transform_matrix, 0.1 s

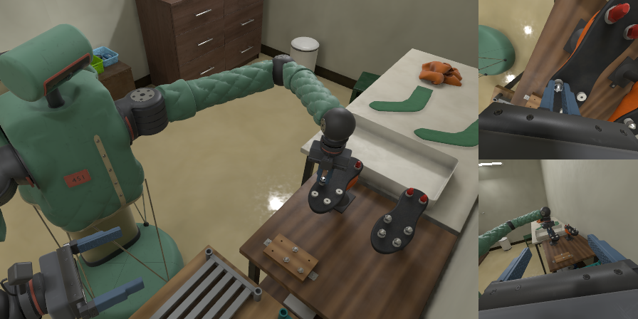R 621 -82 406, 17 98 -7, 98 -17 9, 110. L 619 525 172, 0 0 -100, 90 43 0, 15. Camera 969 -133 928, -54 48 -70, 66 75 1
right matrix: -0.072 0.982 0.173 0.621 0.086 -0.167 0.982 -0.082 0.994 0.085 -0.072 0.406; gripper: 0.110
left matrix: -0.428 0.904 0.001 0.619 0.904 0.428 -0.003 0.525 -0.003 0.000 -1.000 0.172; gripper: 0.015

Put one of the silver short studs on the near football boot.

right matrix: -0.073 0.982 0.173 0.621 0.085 -0.167 0.982 -0.082 0.994 0.086 -0.071 0.406
left matrix: -0.388 0.922 0.000 0.619 0.922 0.388 -0.004 0.525 -0.004 -0.001 -1.000 0.171; gripper: 0.006
